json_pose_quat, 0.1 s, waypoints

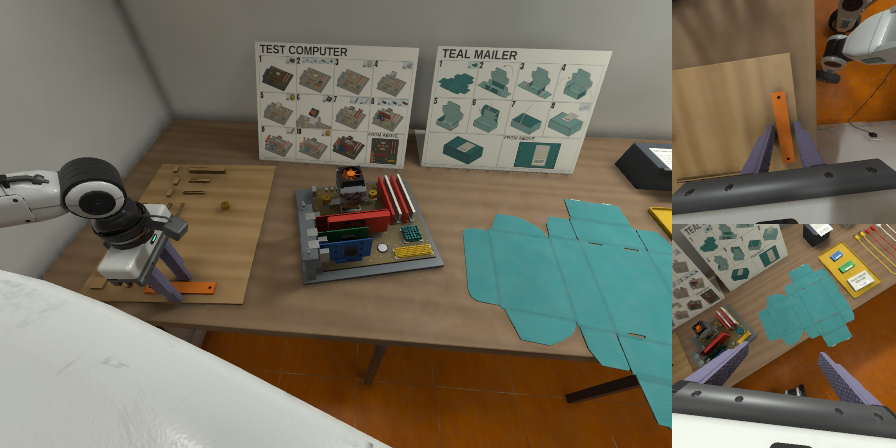R 369 -219 389, 42 3 -91, -34 -92 -19, 128. L 263 419 23, 0 0 -100, -92 -38 0, 36. Base. Camera 140 31 530, 59 26 -77, 40 -92 0
{"right": {"position": [0.369, -0.219, 0.389], "rotation": [0.055, -0.957, 0.190, -0.210], "gripper": 0.128}, "left": {"position": [0.263, 0.419, 0.023], "rotation": [0.002, 0.832, -0.555, -0.001], "gripper": 0.036}, "base": [0.000, 0.000, 0.000]}

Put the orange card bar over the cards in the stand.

{"left": {"rotation": [-0.004, 0.832, -0.555, 0.000], "gripper": 0.028}}
